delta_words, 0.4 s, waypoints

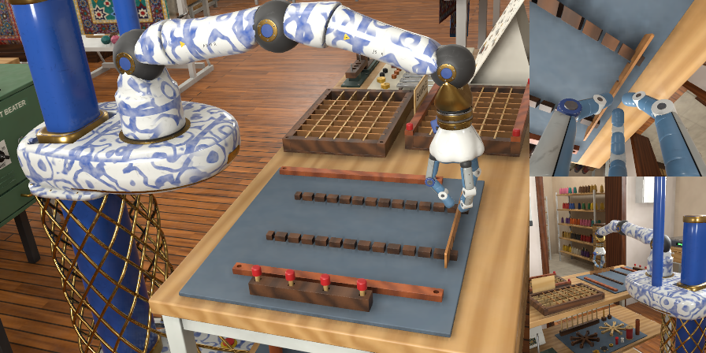R 284 604 1057, 5 100 -4, 93 -6 -37, 15, tips 0 -16 146, 13 8 146, -13 8 146. Base. Camera 671, -5 44 90, 99 12 0

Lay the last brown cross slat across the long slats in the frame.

R right 1 down 28 tipaway 0t500500500i501500500m500500500
